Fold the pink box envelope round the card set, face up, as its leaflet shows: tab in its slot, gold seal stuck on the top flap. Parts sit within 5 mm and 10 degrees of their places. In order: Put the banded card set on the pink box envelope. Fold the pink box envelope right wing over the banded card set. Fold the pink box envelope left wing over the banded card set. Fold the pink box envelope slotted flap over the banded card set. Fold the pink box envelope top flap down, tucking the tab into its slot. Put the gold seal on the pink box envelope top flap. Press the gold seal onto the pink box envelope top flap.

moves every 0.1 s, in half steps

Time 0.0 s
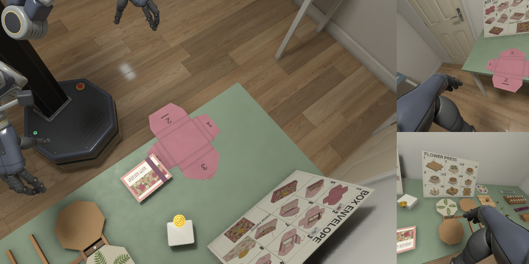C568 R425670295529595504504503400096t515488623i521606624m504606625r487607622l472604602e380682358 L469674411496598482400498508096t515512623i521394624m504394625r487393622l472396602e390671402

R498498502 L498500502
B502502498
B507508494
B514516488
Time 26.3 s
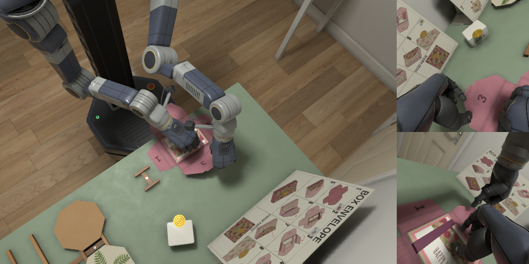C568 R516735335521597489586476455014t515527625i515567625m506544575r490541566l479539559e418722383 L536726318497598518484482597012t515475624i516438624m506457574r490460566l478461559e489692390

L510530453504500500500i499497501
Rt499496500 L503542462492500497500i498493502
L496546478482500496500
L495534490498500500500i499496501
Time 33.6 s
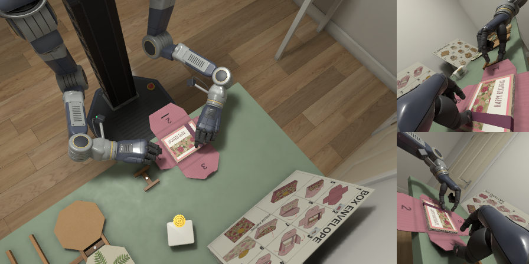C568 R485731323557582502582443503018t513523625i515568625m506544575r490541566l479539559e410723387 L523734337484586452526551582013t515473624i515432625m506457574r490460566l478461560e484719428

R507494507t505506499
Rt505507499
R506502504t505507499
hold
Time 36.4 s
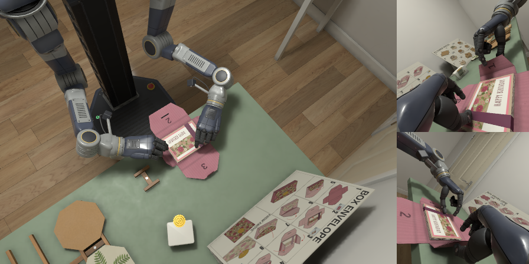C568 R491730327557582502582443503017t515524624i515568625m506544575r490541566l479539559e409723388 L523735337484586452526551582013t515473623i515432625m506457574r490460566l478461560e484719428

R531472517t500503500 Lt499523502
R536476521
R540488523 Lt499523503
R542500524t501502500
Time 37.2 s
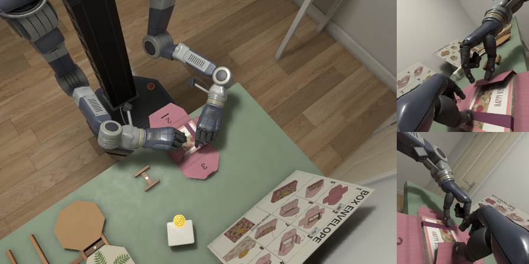C568 R507731334557582502582443503013t515527624i515568625m506544575r490541566l479539559e410723387 L523734337484586452526551582012t515472625i515432625m506457574r490460566l478461560e484719428

R510524501
R502522496
R499522494499502508500t500499500
R497522492498502518500 Lt498525501
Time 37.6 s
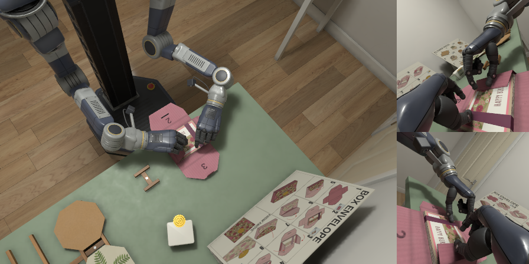C568 R507734334555583502583444503009t517531623i515568625m506544575r490541566l479539559e410723387 L523735337484586452526551582013t515472624i515432625m506457574r490460566l478461560e484719428

R499518494499500514500t498495501
R500514496499500506500t497490502 Lt499525501
Rt495488503
Rt495485503
Rt494484503 L502518504
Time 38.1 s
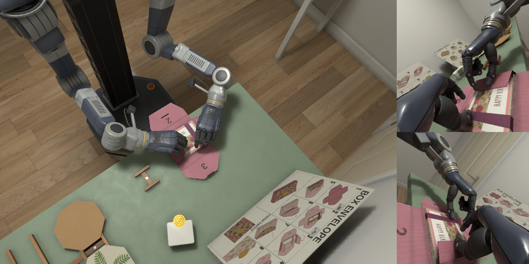C568 R507735333551586502586449503006t518535622i515568625m506544575r490541566l479539559e412723385 L523735337484586451526551582013t515473624i515432625m506457574r490460566l478461560e484719428

R500512498t493482503 L502508504
Rt493480503 L503494506
Rt492479503 L528482522498500500500
Rt491478503 L559476541494500501500t500516500
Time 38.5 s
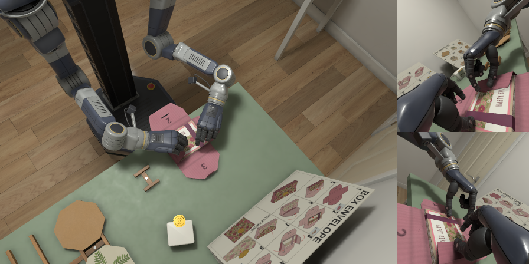C568 R507735333551586502586449503007t518533623i515568625m506544575r490541566l479539559e412723385 L524733338484586452527551582025t515485625i515432625m506457574r490460566l478461560e484719427

Rt491477503 L576484551492500503500t500506500
Rt491476502 L578498553492500503500t500485500e533488465
Rt491475502 L563514543494500501500t500480499
Rt491475502 L544524528496500502500t500483499
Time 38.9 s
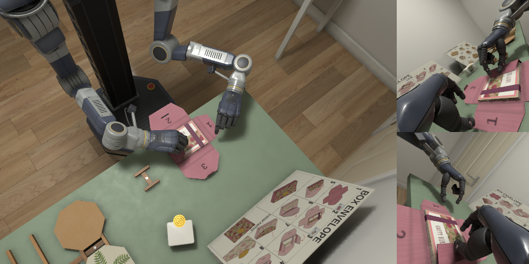C568 R507735334551586502586449503009t517531623i515568625m506544575r490541566l479539559e412723385 L542731349483583446525556579023t514483625i515432625m506457574r490460566l478461560e491717422

Rt490474502 L523518514498500500500t501491499
Rt490473501 L506506504
Rt490473501
Rt490472500
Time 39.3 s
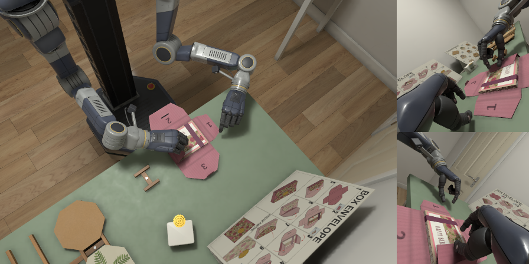C568 R508734334551586502586449503010t516530624i515568625m506544575r490541566l479539559e412723385 L545734351483582445525557578015t515474624i515432625m506457574r490460566l478461560e493717421

Rt490471500
Rt489470500
L498500498
Rt489470500 L498502496
Rt489469500
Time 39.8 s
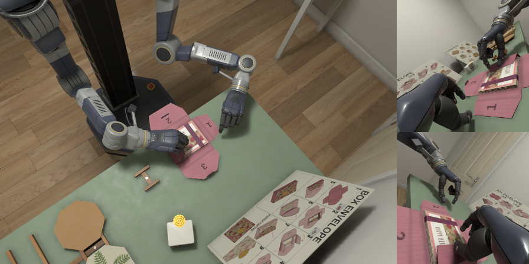C568 R508734334551586502586449503011t516529624i515568625m506544575r490541566l479539559e412723385 L545734351483582445525557578015t515474624i515432625m506457574r490460566l478461560e493717421

Rt489468500
L498498498
hold
L496504498
L494514498500502500500
Rt490468499 L494518496
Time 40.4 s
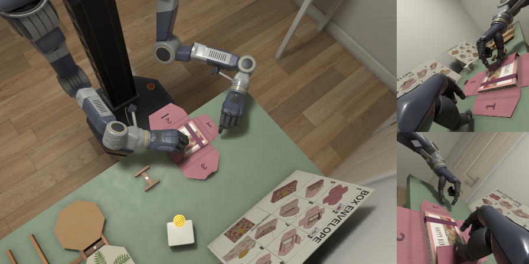C568 R508734334551586502586449503013t515528624i515568625m506544575r490541566l479539559e412723385 L544735351482582446526557578015t515474624i515432625m506457574r490460566l478461560e493717421

L493510493
L491504493
L491500493
L493500493
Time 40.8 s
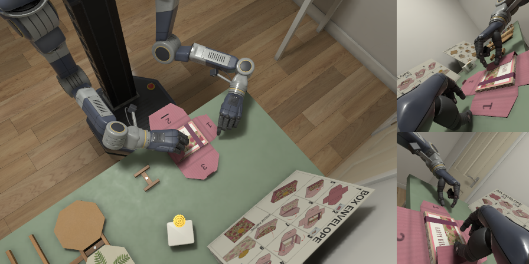C568 R508734334551586502586449503013t515527624i515568625m506544575r490541566l479539559e412723385 L543736350482582446526557578014t515474624i515432625m506457574r490460566l478461560e492717422

L493500493
Rt490469499 L494498496500500502500
L494496498
L496492498
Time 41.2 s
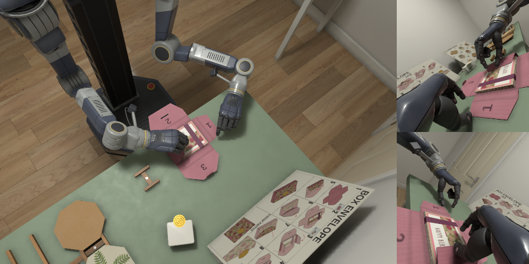C568 R508734334551586502586449503014t515527624i515568625m506544575r490541566l479539559e412723385 L542736349482582445525558578016t513475624i515432625m506457574r490460566l478461560e491717422

Rt491470499 L496490498
L496488496
Rt492471500 L494488496t503498500
L494486496
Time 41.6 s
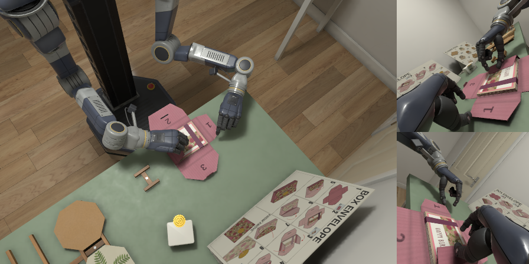C568 R508734333551586502586449503014t514526623i515568625m506544575r490541566l479539559e412723385 L542734349482582445525558578016t513476624i515432625m506457574r490460566l478461560e491717422

Rt493472500 L492486495t504497500
Rt493473500 L493486493
L491486491t504496500
Rt494474500 L489490491t504495500
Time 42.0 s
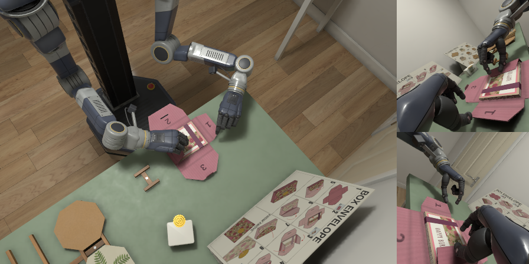C568 R508734333551586502586449503014t514526623i515568625m506544575r490541566l479539559e412723385 L541731348482582446525557578017t514476625i515432625m506457574r490460566l478461560e491717421

Rt494474501 L492496495t505495500
Rt494475501 L494500498t505494499
hold
Rt495477501 Lt506495499
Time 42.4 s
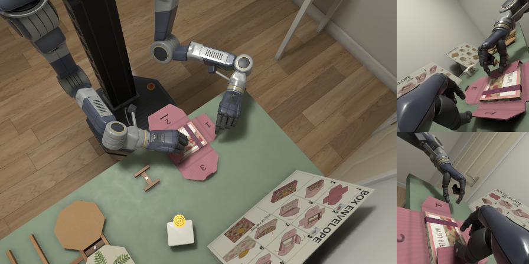C568 R508734333551586501586449503014t514526623i515568625m506544575r490541566l479539559e412723385 L540730348482582446526557578014t514473624i515432625m506457574r490460566l478461560e491717422

hold
hold
Lt504499500
Rt496477502 Lt504500500
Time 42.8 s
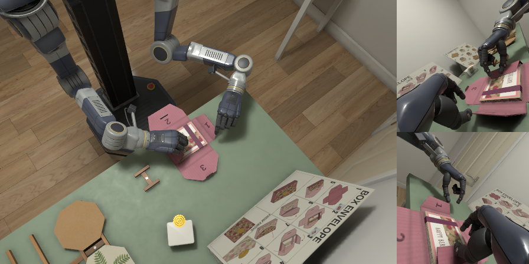C568 R507734333551586501586449503014t514527623i515568625m506544575r490541566l479539559e412723385 L540730348482582445526558578011t516471624i515432625m506457574r490460566l478461560e491717422

L504504502t503501500
L511506509
L517512511t501502500
L517518511t497502500
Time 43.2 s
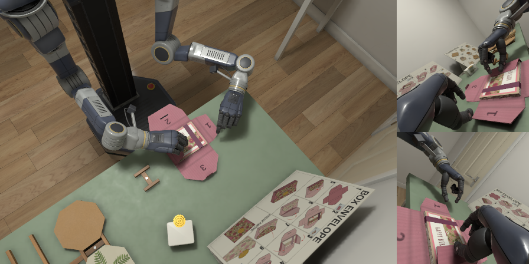C568 R507734333551586501586449503013t515528623i515568625m506544575r490541566l479539559e412723385 L542731349481582445525558578012t519472624i515432625m506457574r490460566l478461560e492717421

L511522509
L504524504
L494520496
L487510489
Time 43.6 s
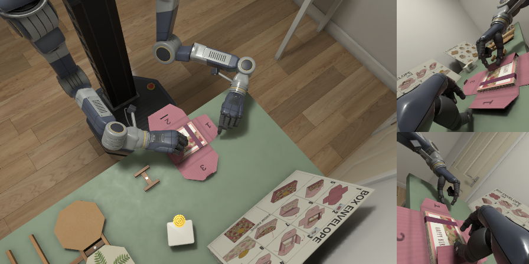C568 R507734333551586501586449503013t515528623i515568625m506544575r490541566l479539559e412723385 L543736350481582445525558578014t516473624i515432625m506457574r490460566l478461560e493717422

L483504487
L481502488e486500503
L483500489
L485498489
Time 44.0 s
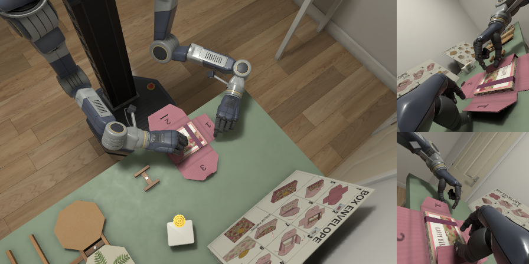C568 R507734333551586501586449503013t515528624i515568625m506544575r490541566l479539559e412722385 L540736348482582445525558578014t515474624i515432625m506457574r490460566l478461560e490717423

L487492491
Rt496476502 L489484491
L491478491
L489474491t499500500
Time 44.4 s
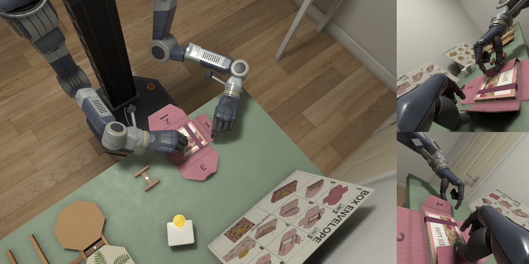C568 R507734333551586501586449503013t515528624i515568625m506544575r490541566l479539559e412722385 L537733346482582446525558578015t515474624i515432625m506457574r490460566l478461560e489717423

L485472489
L481470486
Rt496475501 L474472480t500499500
L466478473
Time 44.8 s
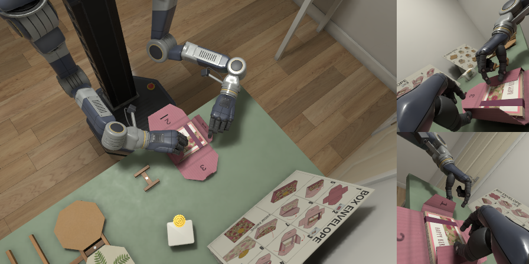C568 R507734333551586501586449503013t515528624i515568625m506544575r490541566l479539559e412722385 L533727342482582445525558578016t514475624i515432625m506457574r490460566l478461560e487717423

L464490473
L464500473t501498500
L466512473
L470522477e485504509
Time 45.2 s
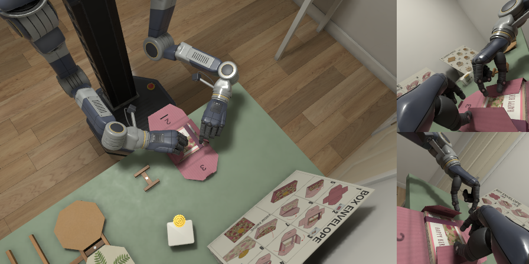C568 R507734333551586501586449503013t515528624i515568625m506544575r490541566l479539559e412722385 L525727336482582446525557578015t514474624i515432625m506457574r490460566l478461560e484718425

L477526484t501498500
Rt496475500 L483528489
L493526493
Rt496474500 L498522498t501501501
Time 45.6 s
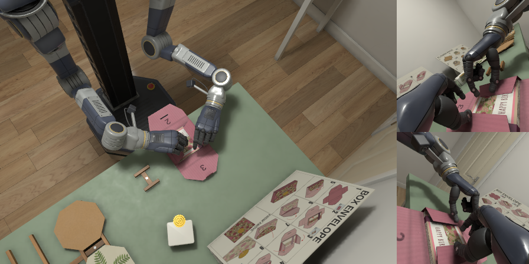C568 R507734333551586501586449503013t515528623i515568625m506544575r490541566l479539559e412723385 L522732334482582446525557578012t515472624i515432625m506457574r490460566l478461560e483719427

L504514502
L509510507
Rt496475502 L510512505508500497500t500503500
L506516501517500493500t499506500
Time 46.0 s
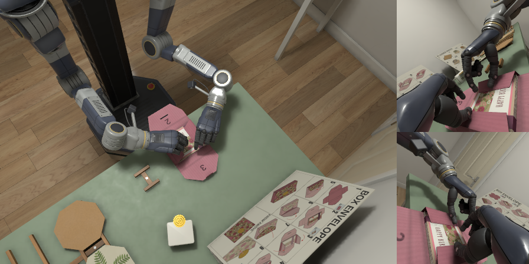C568 R507734333551586501586449503013t515527623i515568625m506544575r490541566l479539559e412723385 L523735335482583447526556579007t518467624i515432625m506457574r490460566l478461560e483719427

L504514498514500495500t497509501
Lt496512502
L502510500t495515503
Lt495516503
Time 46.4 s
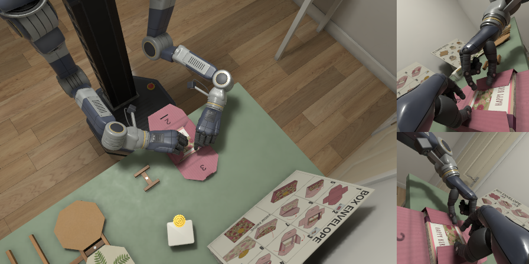C568 R507734333551586501586449503013t515528624i515568625m506544575r490541566l479539559e412723385 L523735335484586452527551582006t518465623i515432625m506457574r490460566l478461560e483718426

R498520500 Lt494518503
R500510502 Lt494519502
R502494504 Lt494521502
R498476502 Lt493522502
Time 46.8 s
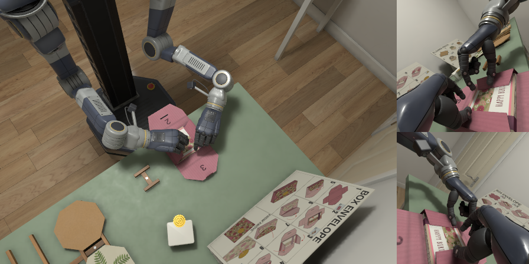C568 R508732333550586502586450503023t512517625i515568625m506544575r490541566l479539559e412723385 L523735334483586452527551582008t517468623i515432625m506457574r490460566l478461560e483718426

R492464501t499481500 Lt493522502
R480460520500510500500t501492499 Lt492523502
R468462549498524498500t501501500 Lt492523502
R453480580498534496500t502509500 Lt492524502
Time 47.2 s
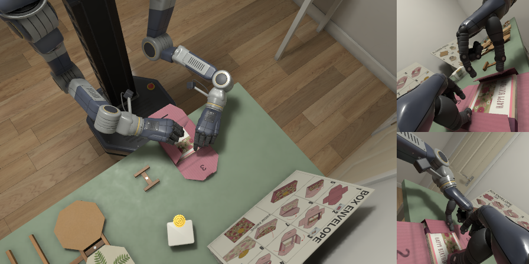C568 R502724340551586495586449492034t512506625i515568625m506544575r490541566l479539559e406723390 L522735334483586452527551582010t517470623i515432625m506457574r490460566l478461560e483718426

R442498595499540494500t503517500e350468584 Lt492525502
R442514595499538494500t502517499e351448580 Lt492525502
R446524588497536494500t502512499e384432593 Lt492525502
R453532578499534494500e430422620 Lt493525502
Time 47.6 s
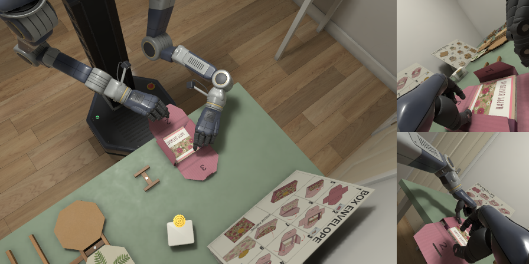C568 R489728360551584479578445469016t515524624i515568625m506544575r490541566l479539559e377712410 L522734334483586452527551582012t515472624i515432625m506457574r490460566l478461560e483718425

R462538571498530496500
R475544556498526496500t500501500 Lt493525501
R489544535498520496500 Lt493526500
R497534516500512498500
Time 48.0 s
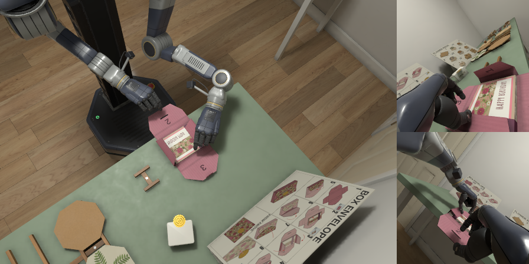C568 R484737370548582469569442456015t515526624i515568625m506544575r490541566l479539559e376696436 L522734334484586452527551582013t514473624i515432625m506457574r490460566l478461560e483718425

R500516504 Lt494526500
hold
Lt496524501
R502502498 L506522502t497524501
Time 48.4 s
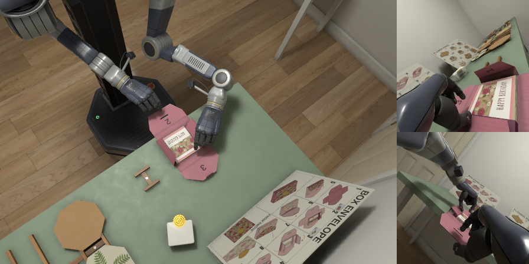C568 R484738370548582469569442456015t515526624i515568625m506544575r490541566l479539559e377695437 L523734334484586452527551582015t513474624i515432625m506457574r490460566l478461560e483718426

hold
Lt497524501
Lt498524501
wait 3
R503514488500502502500e503512490 Lt499523500
R508526477e507524483
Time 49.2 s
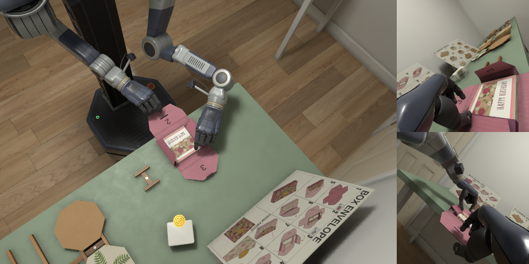C568 R484740369548582468569443455015t515526624i515568625m506544575r490541566l479539559e378696437 L523734334484586452527551582014t514474624i515432625m506457574r490460566l478461560e484718425

R514518471500502500500e510530473 Lt499523501
R518502471e509530471
R516488481e502522476 Lt499522501
R509478491 Lt499522501
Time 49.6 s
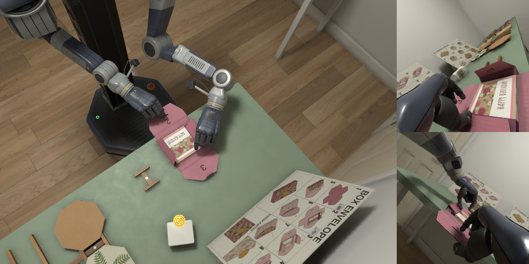C568 R487739364548582468569443455015t515526624i515568625m506544575r490541566l479539559e379702431 L523734334484586452527551582015t514474624i515432625m506457574r490460566l478461560e483718425

R504470496
R504466496
R507462493 Lt500521502
R511458485
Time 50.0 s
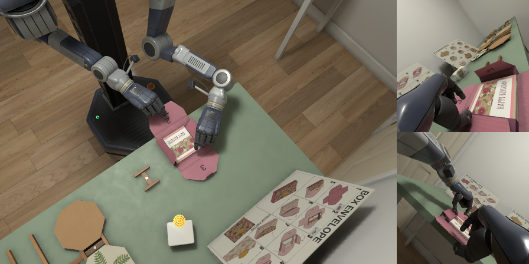C568 R488732363548582468568443455015t515526624i515568625m506544575r490541566l479539559e378703428 L523734334484586452527551582014t514474624i515432625m506457574r490460566l478461560e484718425

R522452472
R532448459t499501500
R536452449500504500500e544554427
R539462443500510500500t499502500e556548432
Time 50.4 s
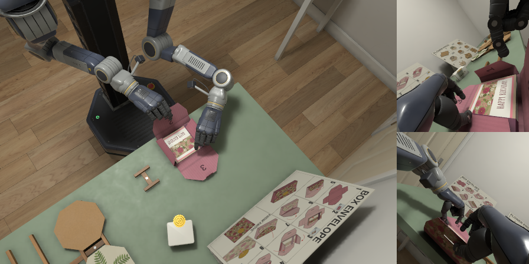C568 R495721353547582467567443453015t515525625i515568625m506544575r490541566l479539559e383713415 L523734334484586452527551582014t515473624i515432625m506457574r490460566l478461560e484718425

R537476439498518498500
R533492439495524494500 Lt500521501
R527506444491526491500
R518516451489528489500
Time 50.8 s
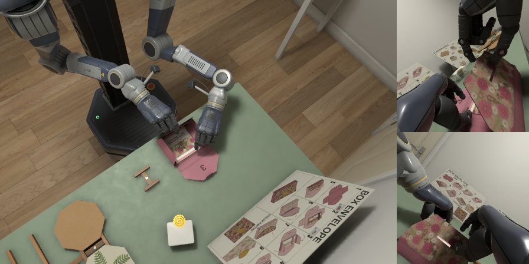C568 R501719340544578455555437445014t515526625i515568625m506544575r490541566l479539559e394719406 L523734334484586452527551582014t515473624i515432625m506457574r490460566l478461560e484718425

R507522462487528487500 Lt500521502
R500528472485526487500
R498532478485524491500 Lt502522502
R495532484489522493500t498501499
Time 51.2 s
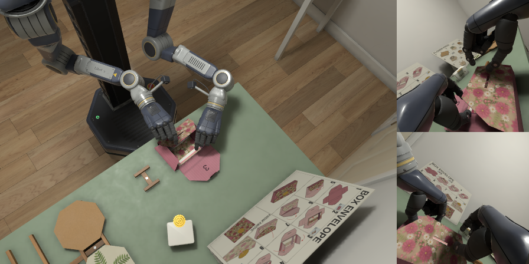C568 R501724333540569439539428443012t516528624i515568625m506544575r490541566l479539559e397719406 L523734334484586452527551582012t514472624i515432625m506457574r490460566l478461560e484718425

R495530488491520493500 Lt503522502
R495526494491516493500t499498500 Lt503523502
R494522498494512498500t499496501
R496520498498508500500
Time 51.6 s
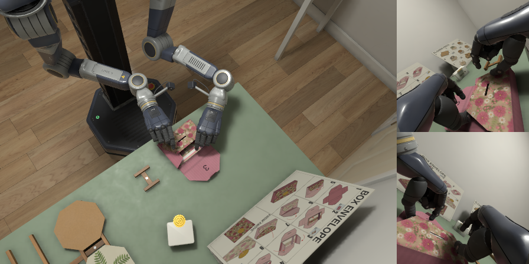C568 R499729332535564432530423443011t515529623i515568625m506544575r490541566l479539559e397720403 L523734334484586452527551582013t515472624i515432625m506457574r490460566l478461560e484718425

R498512500500504500500t499495501
Rt499495501
Rt499494501 Lt503524502
R500504500
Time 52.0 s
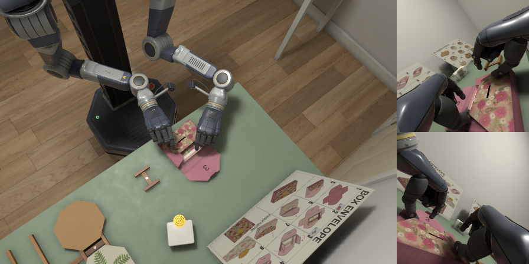C568 R499730331534564431529423443012t515528624i515568625m506544575r490541566l479539559e398721402 L524734334484586452527551582013t515472624i515432625m506457574r490460566l478461560e484718425

Rt499493501
hold
hold
Rt499494501
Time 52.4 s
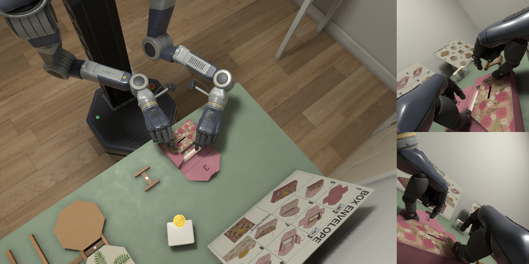C568 R499730331534564431529423443013t515527624i515568625m506544575r490541566l479539559e398721402 L524734334484586452527551582013t515472624i515432625m506457574r490460566l478461560e484718425

Rt499493501 L498516504t503524501
L496508500502502500500
L499502494t504524501
L505500488
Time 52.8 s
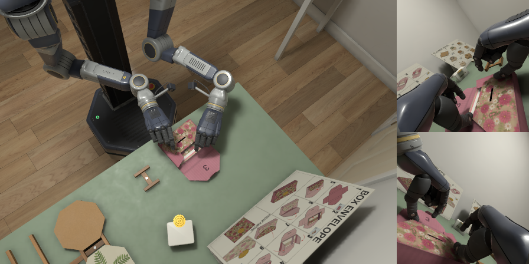C568 R499730331534564431529423443014t515527624i515568625m506544575r490541566l479539559e398721402 L523733333484586452528551582019t515478624i515432625m506457574r490460566l478461560e484717424

L513496485t503518501
L522488482t501514501
Rt499493501 L526482476506496499500t497509501
L523472468520488498500t496502500
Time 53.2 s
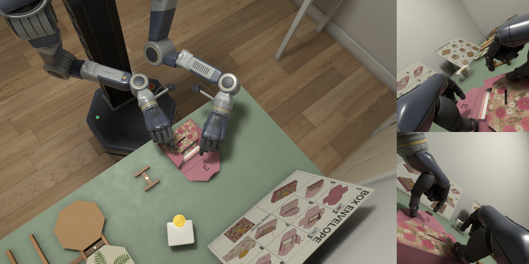C568 R499730331534564431529423443014t515526624i515568625m506544575r490541566l479539559e398721402 L528730328485589456526546585033t519493626i515432625m506457574r490460566l478461560e486714416

L518464457532480499500t496495500
L519466443542474498500t497486499e507446420
L524480432549470494500t498485499
L524498428551470494500t499488499
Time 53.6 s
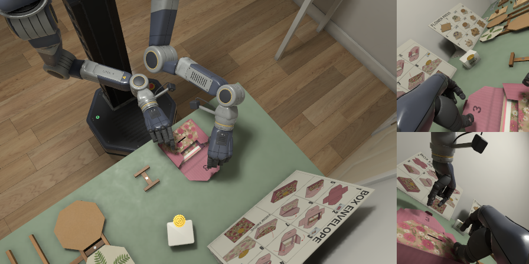C568 R499730331534564431529423443014t515526624i515568625m506544575r490541566l479539559e398721402 L533725315493599486508515599019t515478625i515432625m506457574r490460566l478461560e488703400

Rt499493502 L520516435547470494500
L514532453541474493500
L507538470535478495500
L501536486526482496500
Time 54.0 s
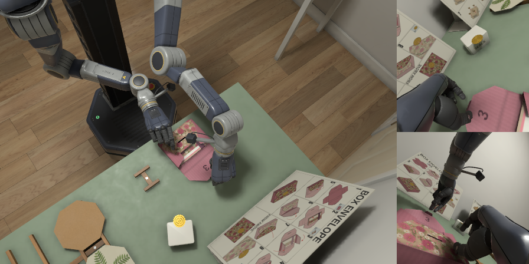C568 R499730331534564431529423443014t515527625i515568625m506544575r490541566l479539559e398721402 L536732307496599516490484598015t515474625i515432625m506457574r490460566l478461560e495690389

L496528498516488497500
Rt499492500 L498514502
hold
L498500502500500500500
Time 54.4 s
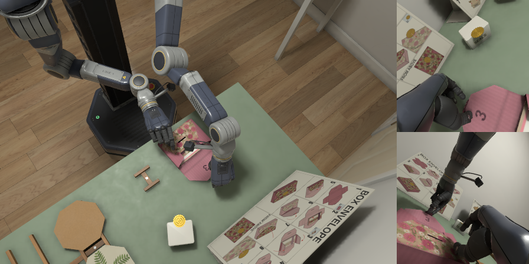C568 R499730331534564431529423443014t515526624i515568625m506544575r490541566l479539559e398721402 L536735307497598520486480597015t515474625i515432625m506457574r490460566l478461560e496688387

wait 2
Rt499492501
hold
L500498504
hold
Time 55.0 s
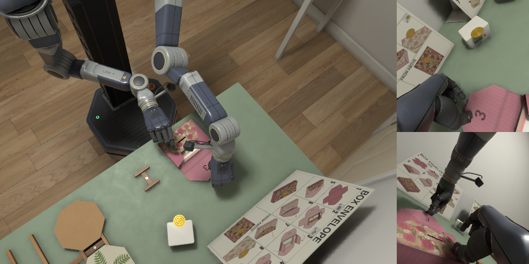C568 R499730331534564431529423443014t515526624i515568625m506544575r490541566l479539559e398721402 L536735307497598520486479597015t515474625i515432625m506457574r490460566l478461560e496688387

hold
L509512509500490500500
L517522517500482498500
L506516521500488498500
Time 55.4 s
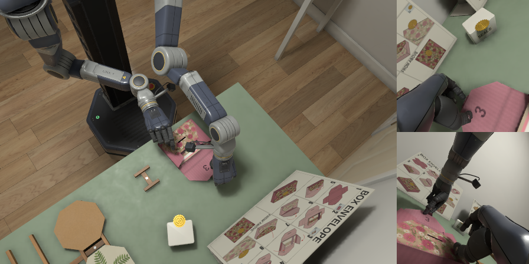C568 R499730331534564431529423443014t515526624i515568625m506544575r490541566l479539559e398721402 L538738309496598520478479595015t515474625i515432625m506457574r490460566l478461560e496690389

L493502517500496500500
L489486513
L489472511
L487464513496500500500
